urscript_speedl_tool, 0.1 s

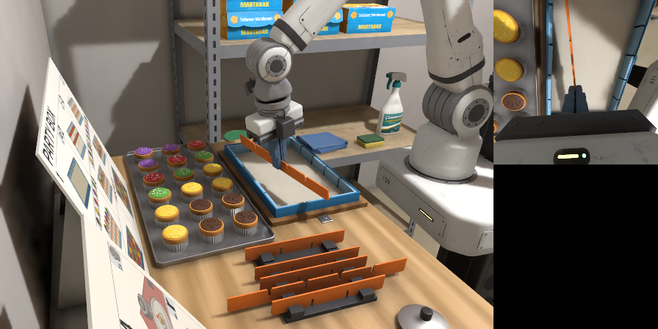R 78 399 780, 15 98 10, 82 -18 54, 1. Base. Camera 1250, 1 46 89, 100 -2 0

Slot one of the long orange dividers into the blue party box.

speedl(in_tool([0.100, 0.033, 0.048, -0.10, -0.02, 0.44]), a=5)
rq_move(255)
set_base([0.000, 0.000, 0.00])
